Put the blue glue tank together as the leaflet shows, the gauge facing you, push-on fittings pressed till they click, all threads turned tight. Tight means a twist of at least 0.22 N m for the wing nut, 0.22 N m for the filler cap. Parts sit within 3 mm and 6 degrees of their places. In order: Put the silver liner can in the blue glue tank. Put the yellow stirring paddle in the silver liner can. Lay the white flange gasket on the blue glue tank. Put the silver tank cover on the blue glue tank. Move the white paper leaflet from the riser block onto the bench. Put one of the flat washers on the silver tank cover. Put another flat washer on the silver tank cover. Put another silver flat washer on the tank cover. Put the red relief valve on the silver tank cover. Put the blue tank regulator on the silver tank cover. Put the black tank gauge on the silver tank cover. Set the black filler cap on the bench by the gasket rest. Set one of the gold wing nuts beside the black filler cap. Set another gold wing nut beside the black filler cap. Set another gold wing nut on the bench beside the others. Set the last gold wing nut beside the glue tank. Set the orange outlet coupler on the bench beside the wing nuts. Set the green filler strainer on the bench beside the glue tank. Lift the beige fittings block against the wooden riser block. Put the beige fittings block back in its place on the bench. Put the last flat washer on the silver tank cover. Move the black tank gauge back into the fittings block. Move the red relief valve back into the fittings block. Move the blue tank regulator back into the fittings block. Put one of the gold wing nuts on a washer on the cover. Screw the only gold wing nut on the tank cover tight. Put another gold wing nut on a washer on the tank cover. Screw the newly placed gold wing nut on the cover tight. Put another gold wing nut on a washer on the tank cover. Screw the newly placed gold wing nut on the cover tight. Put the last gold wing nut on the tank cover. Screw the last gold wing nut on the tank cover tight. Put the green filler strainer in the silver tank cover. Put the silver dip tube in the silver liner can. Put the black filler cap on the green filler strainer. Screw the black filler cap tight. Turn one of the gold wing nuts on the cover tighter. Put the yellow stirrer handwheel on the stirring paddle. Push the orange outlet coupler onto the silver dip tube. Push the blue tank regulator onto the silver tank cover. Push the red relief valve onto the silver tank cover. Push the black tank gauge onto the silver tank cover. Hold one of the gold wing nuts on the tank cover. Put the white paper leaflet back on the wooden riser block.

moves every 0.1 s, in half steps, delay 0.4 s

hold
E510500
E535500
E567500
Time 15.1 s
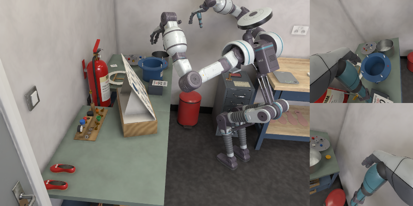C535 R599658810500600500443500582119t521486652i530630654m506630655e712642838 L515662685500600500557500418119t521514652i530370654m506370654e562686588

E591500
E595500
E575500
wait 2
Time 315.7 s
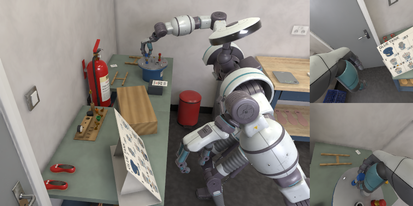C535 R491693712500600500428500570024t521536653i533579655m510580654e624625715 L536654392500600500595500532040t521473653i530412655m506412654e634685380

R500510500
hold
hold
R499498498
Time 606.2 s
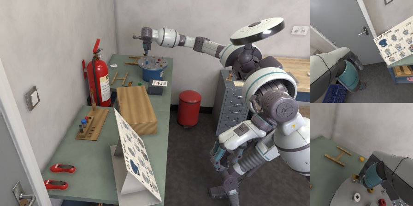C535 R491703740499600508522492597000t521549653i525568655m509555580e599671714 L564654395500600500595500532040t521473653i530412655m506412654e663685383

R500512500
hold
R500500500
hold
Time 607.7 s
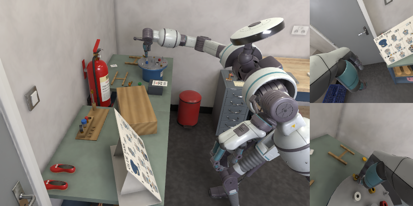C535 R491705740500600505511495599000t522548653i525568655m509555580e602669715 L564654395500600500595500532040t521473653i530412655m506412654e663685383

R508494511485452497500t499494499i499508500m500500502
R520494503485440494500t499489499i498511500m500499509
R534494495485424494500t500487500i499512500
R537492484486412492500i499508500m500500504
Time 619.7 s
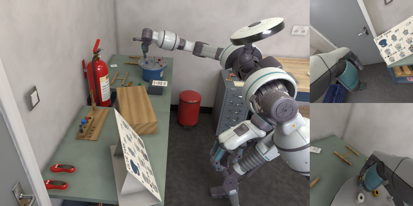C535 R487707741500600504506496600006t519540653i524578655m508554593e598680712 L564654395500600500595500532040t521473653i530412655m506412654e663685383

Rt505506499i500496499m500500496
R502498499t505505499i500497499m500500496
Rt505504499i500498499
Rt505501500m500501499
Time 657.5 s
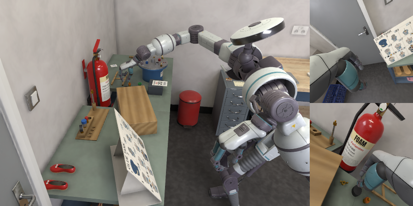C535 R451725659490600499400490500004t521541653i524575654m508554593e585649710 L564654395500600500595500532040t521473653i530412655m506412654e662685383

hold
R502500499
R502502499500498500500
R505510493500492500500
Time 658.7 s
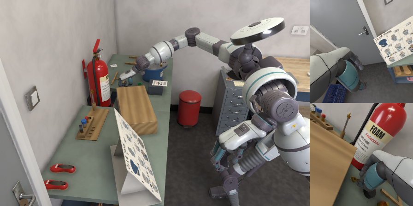C535 R450741653489599498401489488004t521541653i524575654m508554593e580654707 L564654395500600500595500532040t521473653i530412655m506412654e663685383

Rt500503500
Rt500506500i500497501
hold
R500500500500498500500t500506500i500495500
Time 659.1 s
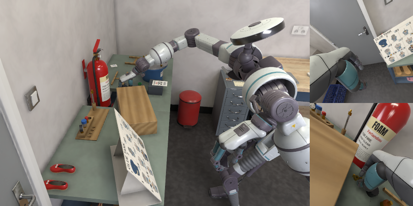C535 R450745654489599497401489488004t521541653i524575654m508554593e579655707 L564654395500600500595500532040t521473653i530412655m506412654e662685383

Rt500505500i501493500
Rt500505500i501493500
Rt500502500i500496500
Rt501505498i501495497m500500499
Rt502509496i502491496m500499496
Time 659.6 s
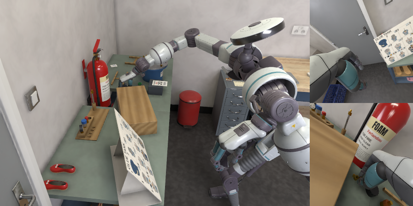C535 R450745654489599498401489488000t521546653i524573656m508554593e579655707 L564654395500600500595500532040t521473653i530412655m506412654e663685383

Rt502513495i502489495
Rm500500496
R500494500i502488496m500500496
R500472500500502500500m500500496
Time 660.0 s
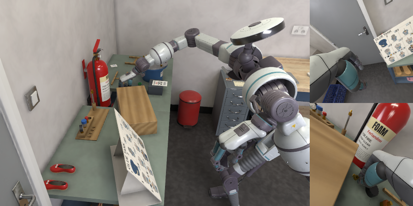C535 R450744654489599497401489487000t521548654i524569656m508554593e579655707 L564654395500600500595500532040t521473653i530412655m506412654e663685383

R501444506500506500500m500500496e516480509
R513422525500514500500m500500496e532476517
R528414542500524500500e550476525
R547418552499534498500m500500496e561482528
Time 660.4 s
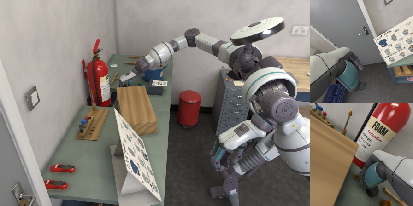C535 R450744654489599497401489487000t521550653i525569655m508554588e579655707 L564654395500600500595500532040t521473653i530412655m506412654e663685383

R556428549499538498500e566488528
R559438541500540500500
R555448534500540500500m500501498
R548454526502540499500
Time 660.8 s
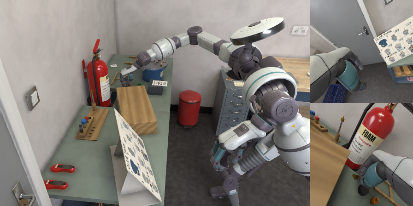C535 R453731658489599498401489497000t521550653i525569655m508554583e585651710 L564654395500600500595500532040t521473653i530412655m506412654e662685383

R546458525501542497500
R545462523501542497500
R543462524501542497500
R540462524501540497500
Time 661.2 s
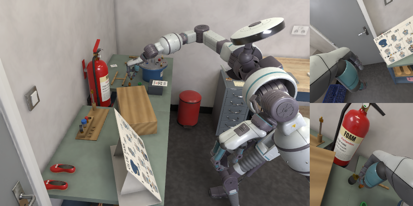C535 R464717667488599501404488524000t521550653i525569655m508554580e598649715 L564654395500600500595500532040t521473653i530412655m506412654e663685383

R539460526502542499500
R540462528502542499500
R540462531501542497500
R539460538501540497500
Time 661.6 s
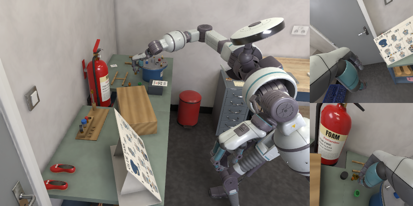C535 R474709672489599504415489551000t521550653i525569655m508555579e602649717 L564654395500600500595500532040t521473653i530412655m506412654e663685383

R538458548501540497500
R533460564501542497500
R524466581499542498500e506492503
R504486591501536497500e501494502
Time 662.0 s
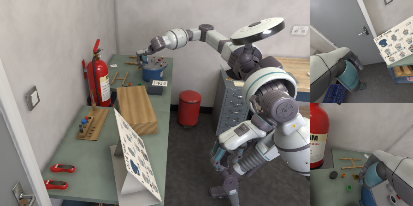C535 R482701678491599507433489574000t521550653i525569655m508555579e604648717 L564654395500600500595500532040t521473653i530412655m506412654e663685383

R488510591502530499500e491498500
R483538564502520499500e487504498
R487546535502514499500e487502498
R492534511
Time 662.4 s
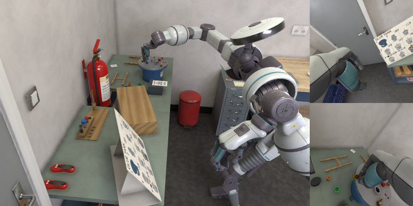C535 R489694689493599508454489588000t521550653i525569655m508555579e606647718 L564654395500600500595500532040t521473653i530412655m506412654e663685383

hold
hold
R502500499t503511497m500501500
hold
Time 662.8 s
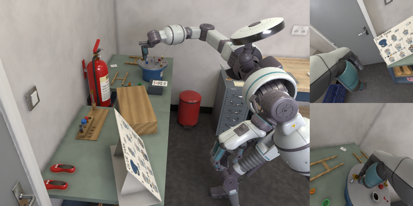C535 R487697704495599509471490595000t521550653i525569655m508555579e605647717 L564654395500600500595500532040t521473653i530412655m506412654e663685383

hold
R499502498
R501504493
R501506493
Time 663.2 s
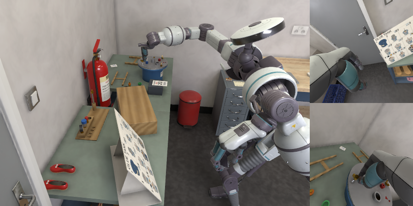C535 R487699705496599510472489596000t521550653i525569655m508555579e604647717 L564654395500600500595500532040t521473653i530412655m506412654e663685383

R500508496
R500510500
R500510504
R501510506
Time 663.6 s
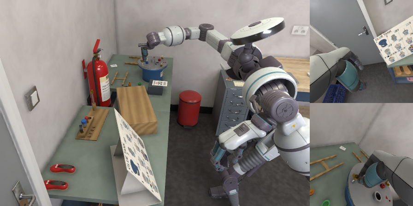C535 R487700704496599510472489596000t522550653i525569655m508556579e604647717 L564654395500600500595500532040t521473653i530412655m506412654e663685383

R501512502
R501512497
R499512498
R500512500
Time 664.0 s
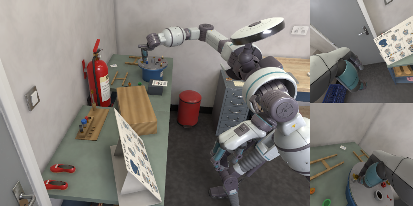C535 R487702704496599510472489596000t522550653i525569655m508556579e604648717 L564654395500600500595500532040t521473653i530412655m506412654e663685383

R500512500
R500510500
hold
R500500500
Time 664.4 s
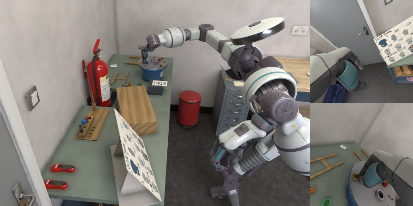C535 R487704704496599510472489596000t522550653i525569655m508556579e604648717 L564654395500600500595500532040t521473653i530412655m506412654e663685383

hold
hold
hold
hold
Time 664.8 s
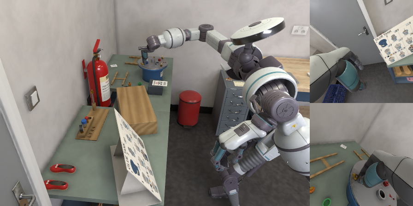C535 R487706704496599510472489596000t522550653i525569655m508556579e604648717 L564654395500600500595500532040t521473653i530412655m506412654e663685383

hold
R498498505494482497500t502507498i501491497
R497496511489466492500t500502499i500497499
R499494514486456492500t501500500i500501500
R501494513485456494500t500500499
R502494512484456493500t500501499i500502500
R503494514486456492500t499501499i500502500
R501494515488456491500t499499499i500504500
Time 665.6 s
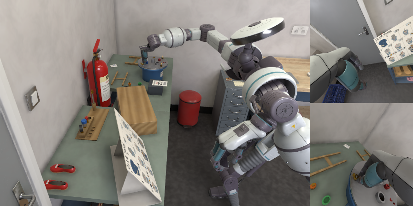C535 R487706705497600507465492593000t522550653i525569655m508556579e607649718 L564655395500600500595500532040t521473653i530412655m506412654e663685383

R503496514488452491500t499495499i499507500m500500502
R517496514489440488500t499490499i498509500m500498508
R532494512491426487500t499487500i498510500m500499506
R540494503492416486500i499508500m500499509
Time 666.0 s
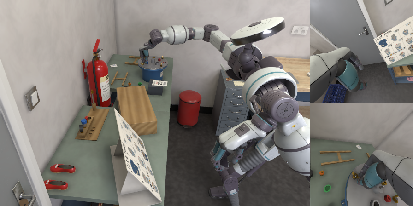C535 R487705706504600496435505576000t523545654i525570655m508556579e615649720 L564654395500600500595500532040t521473653i530412655m506412654e663685383

R539496492495410487500i499505500m500500506
R527498483499404489500m500500506
R516502475499400494500
R495500471498398496500m500500502
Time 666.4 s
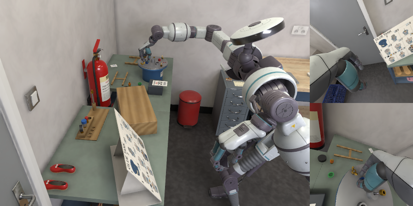C535 R491704709515599493411517543009t521537653i523579655m509554585e620650720 L564654395500600500595500532040t521473653i530412655m506412654e663685383

R477500471499398498500
R465500478499408498500e422486486 Le500502500
R460502490499420498500
R468498499500446500500
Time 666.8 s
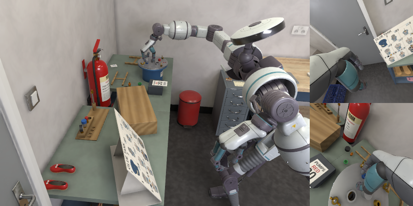C535 R497703706523597506405524479017t521532653i522585655m509554592e621650721 L564654395500600500595500532040t521473653i530412655m506412654e663685383

R484500500500474500500
hold
hold
R502500499
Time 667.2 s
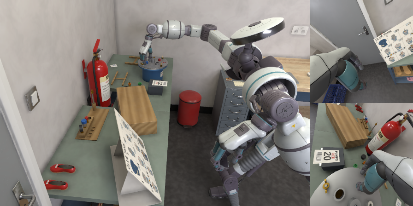C535 R492703703517597517432524431017t521532653i522585655m509554592e608648718 L564654395500600500595500532040t521473653i530412655m506412654e662685383

hold
hold
R500502500
hold
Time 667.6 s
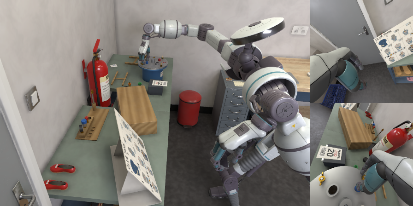C535 R489703703513597520446524419017t521532653i522585655m509554592e604647717 L564654395500600500595500532040t521473653i530412655m506412654e662685383

hold
hold
R481502499
R465504499
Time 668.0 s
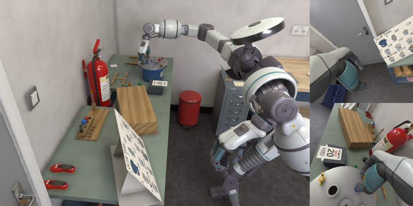C535 R489703703513597520446524419017t521532653i522585655m509554592e604647717 L564654395500600500595500532040t521473653i530412655m506412654e662685383

R456506508
R463504520
R480500534
R495500541
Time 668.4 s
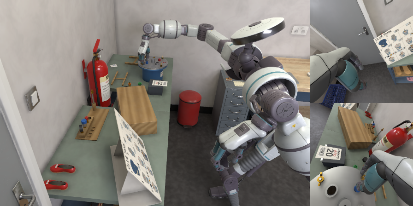C535 R487703703513597520446523419017t521532653i522585655m509554592e603647717 L565654395500600500595500532040t521473653i530412655m506412654e662685383

R516500541
R529502532i500498499
R540500515i500497499
R541500496502500499500i501495499
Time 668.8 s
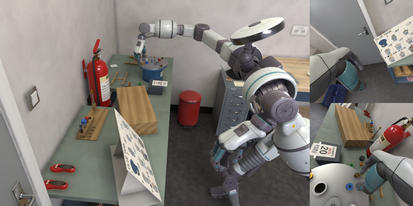C535 R481704707513597519446523419018t521532653i522586655m509554593e596647714 L564655395500600500595500532040t521473653i530412655m506412654e662685383

R537502475
R524502460
R505502454
R488504454
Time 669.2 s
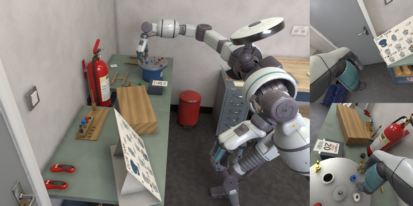C535 R486704713513597520445523420018t521532653i522585655m509554593e600647716 L564654395500600500595500532040t521473653i530412655m506412654e662685383

R469504469i499505501e466490491
R457504487i499506501e455486488
R457502512i499507501
R468502529i499506501
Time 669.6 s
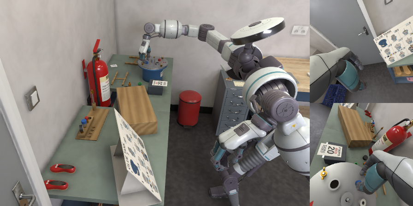C535 R490704706513597520445524420014t521532653i524579654m509554593e605648717 L564654395500600500595500532040t521473653i530412655m506412654e662685383

R486500542i499504501
R508500544
R528502535i499499500
R540502519i499497499
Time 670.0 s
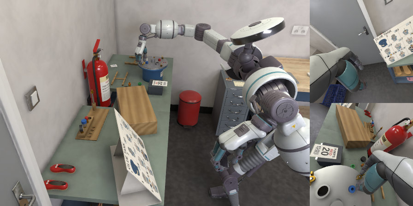C535 R482704705514597520446524420017t521532653i523584655m509554593e597646715 L564655395500600500595500532040t521473653i530412655m506412654e663685383

R541502500i500496499
R540502481i500495499
R527502462i500497500
R511502453i500498500
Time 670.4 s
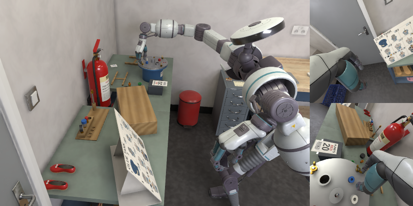C535 R484704712513597520446524420020t521532653i522589656m509554593e597646715 L564654395500600500595500532040t521473653i530412655m506412654e663685383

R490504453
R471504464i499504500
R456504483i499505501
R455504504i499506501
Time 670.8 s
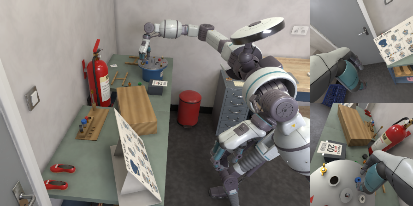C535 R490704709513597520445524420016t521532653i523581654m509554593e605648717 L564654395500600500595500532040t521473653i530412655m506412654e662685383

R466502525i499505501e465492490
R481500540i499504500e480492493
R502498542i499502500e500496500
R521500539
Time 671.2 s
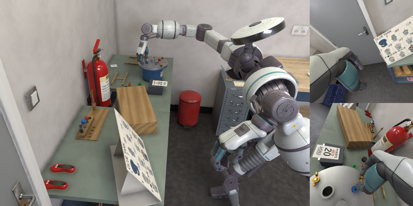C535 R484705703513597520446524420016t521532653i523582654m509554593e600647716 L564654395500600500595500532040t521473653i530412655m506412654e663685383

R536500524i500498500
R542502506i500496500
R540502485i500494499
R535504467
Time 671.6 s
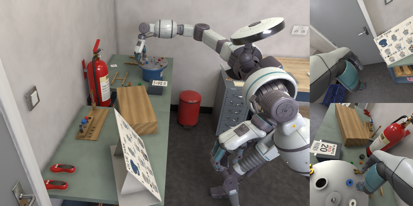C535 R481705709513597520446524419019t521532653i522588655m509554593e595646714 L564654395500600500595500532040t521473653i530412655m506412654e663685383

R516502455i500498500
R498502451
R478504460
R463504475i499505501
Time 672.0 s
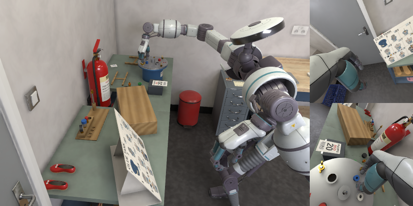C535 R489705711513597520445524420017t521532653i523584655m509554593e603647717 L564654395500600500595500532040t521473653i530412655m506412654e662685383

R460504494
R469502506498500501500i499505500
R484500509487500509500i499505500
R498502505475500516500i499504500
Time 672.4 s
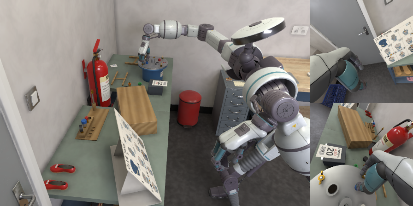C535 R489704704513597520445524420015t521532653i523580654m509554593e604648717 L565654395500600500595500532040t521473653i530412655m506412654e662685383

R507506505469500522500i499501500
R506506503469500522500i500499500
R505504502478500514500i500498500
hold
